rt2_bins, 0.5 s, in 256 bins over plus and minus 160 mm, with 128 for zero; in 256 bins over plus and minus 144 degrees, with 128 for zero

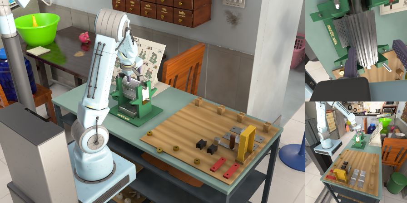R 465 178 204, 27 23 -93, 96 -3 27, 62. Base. Camera -562 -864 955, 64 57 -52, 65 -76 -3

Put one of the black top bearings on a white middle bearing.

0 136 50 154 119 131 109 36 128 128 128
